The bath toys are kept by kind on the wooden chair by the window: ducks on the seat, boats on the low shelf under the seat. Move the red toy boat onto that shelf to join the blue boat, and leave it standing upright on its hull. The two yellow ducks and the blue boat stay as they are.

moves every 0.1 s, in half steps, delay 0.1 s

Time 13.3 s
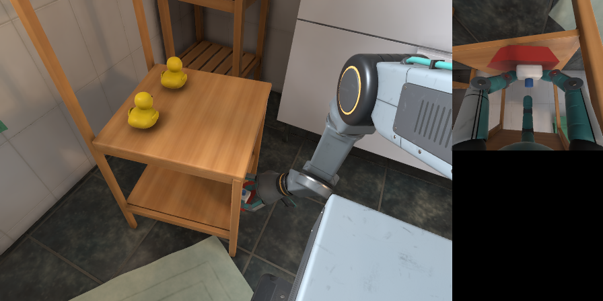C549 R518683370435569532431464438049t500473647i526518649m466520647e558563333

R429508521
R443514517
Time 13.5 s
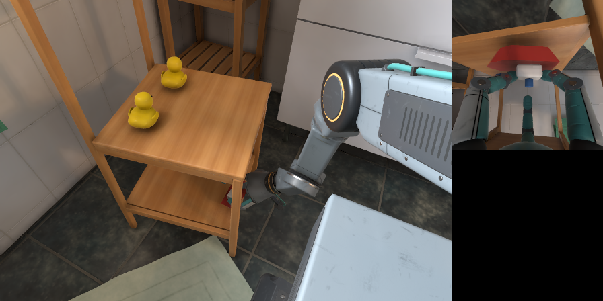C549 R512684372435569532431464438049t500473647i526518649m466520647e554565331

R457522512
R473524507
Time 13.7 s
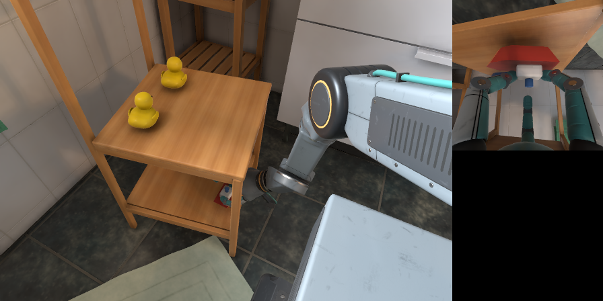C549 R507685374435569532431464438049t500473647i526518649m466520647e551567330

R486520504
R496514501
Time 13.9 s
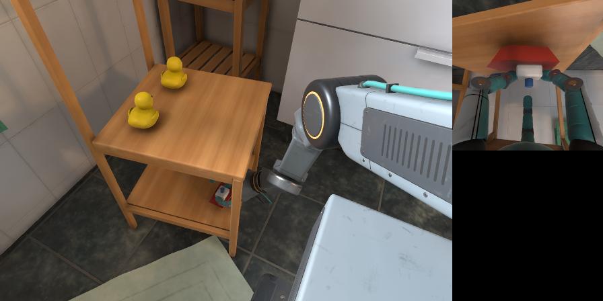C549 R505687374435569532431464438049t500473647i526518649m466520647e550570328

hold
hold
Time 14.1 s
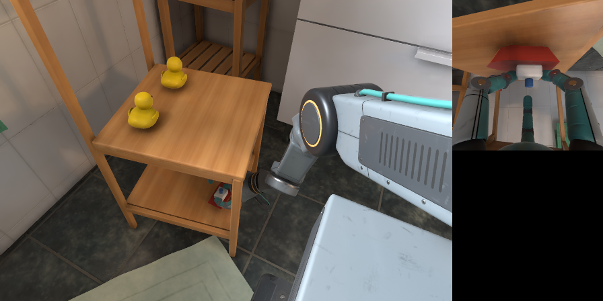C549 R505689374435569532431464438049t500473647i526518649m466520647e550572327

R500498500
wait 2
Rt500499500i498497499
R500496500t500501500i499500500
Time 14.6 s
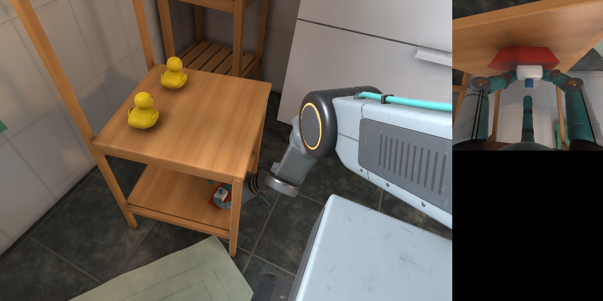C549 R504689374435569532431464438050t500472647i526519649m466520647e550572327

Rt500498500i502501500m498501500
R500494500t500496500i504502500m496502500
R500492500t500486500i512506499m491505500
R504490499t500477499i518508498m484509500
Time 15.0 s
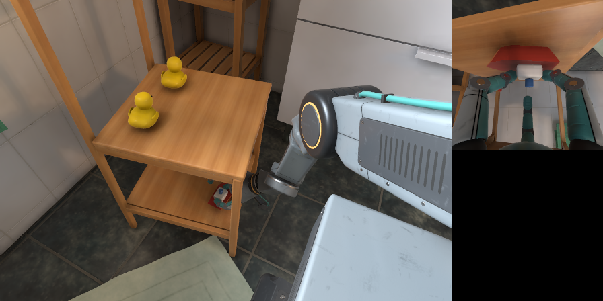C549 R504688374435569532431464438055t500470647i528520649m464521647e550571327

R517484492t500482499i514506498m489506500
R532478484i508502499m496502500
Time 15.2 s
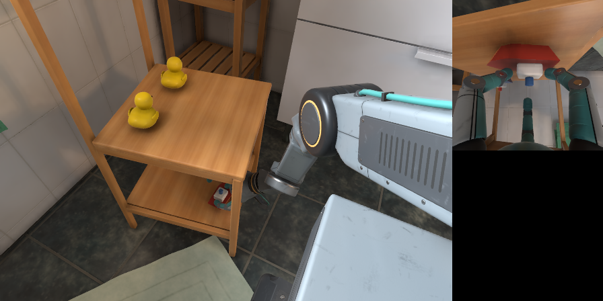C549 R505688374435569532431464438079t500455647i539524648m455526647e550570328

R552468474t500498500i502500499m504498500
R569462464
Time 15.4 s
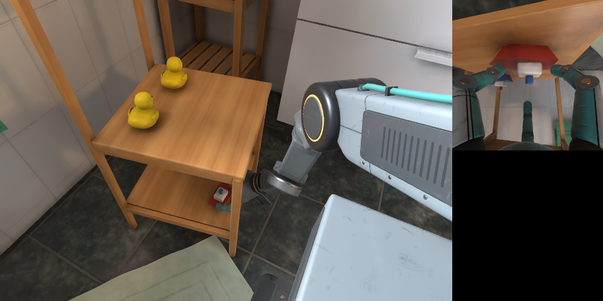C549 R508686373435569532430464438088t500450646i543526647m453528647e552566330

R584460456500500500500
R594460451
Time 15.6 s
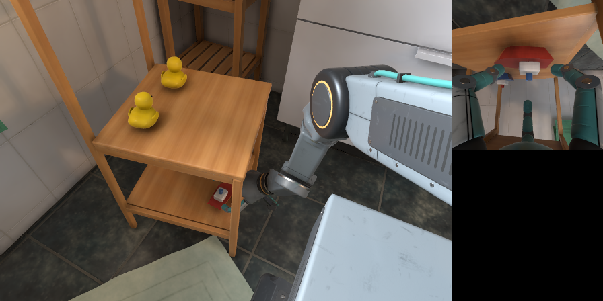C549 R513683370435569532430464438085t500450646i543525647m456526647e557562333

R593464452
R586468457
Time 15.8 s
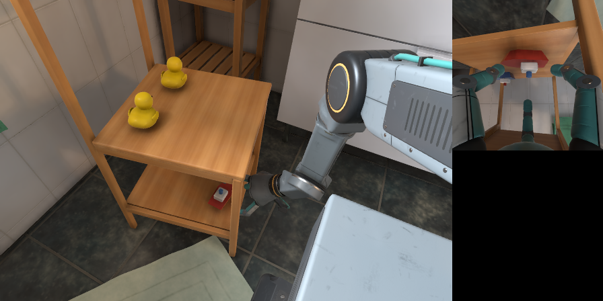C549 R521680366436569533430464438084t500450646i543525646m456526647e564558335

R568474466
R550482473
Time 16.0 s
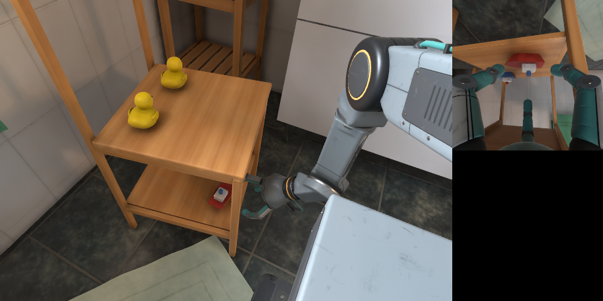C549 R528678363436569533430464438084t500450646i543525646m456526647e570555336

R530488484
hold
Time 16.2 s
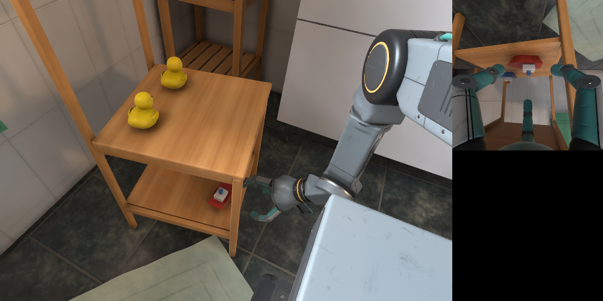C549 R532676361436569532430464438084t500450646i543525646m456526647e573554336

hold
hold
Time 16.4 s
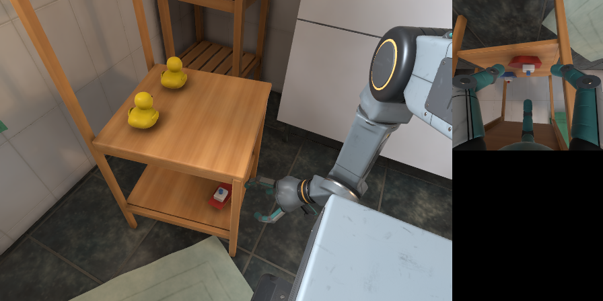C549 R533676360435569532430464438084t500450646i543525646m456526647e573554336

hold
hold
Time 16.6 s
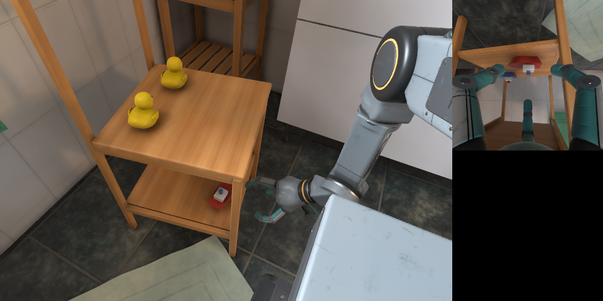C549 R533676360435569532430464438084t500450646i543525646m456526647e573554336

hold
hold
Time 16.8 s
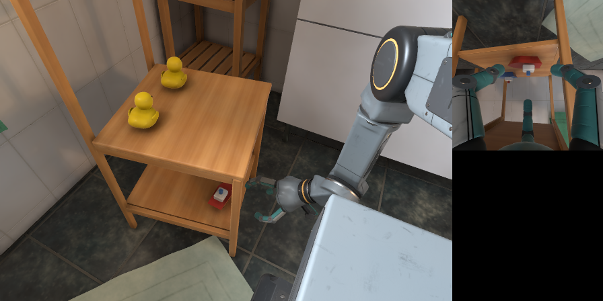C549 R533676360435569532430464438084t500450646i543525646m456526647e573554336

hold
hold
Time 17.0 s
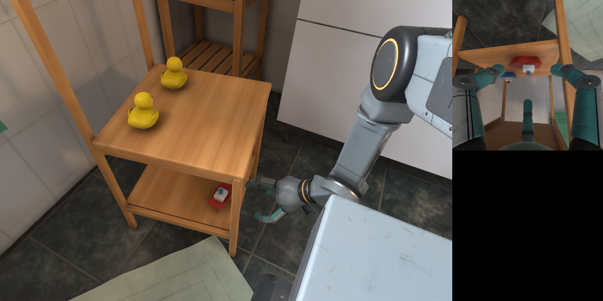C549 R533676360435569532430464438084t500450646i543525646m456526647e573554336

hold
hold
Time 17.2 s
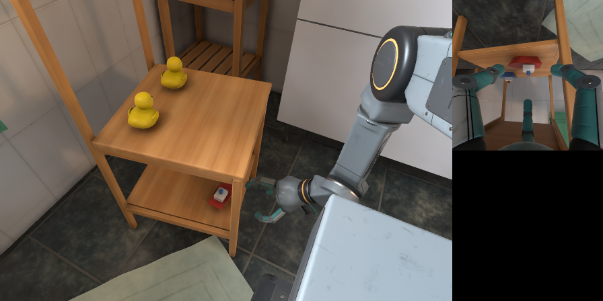C549 R533676360435569532430464438084t500450646i543525646m456526647e573554336

done
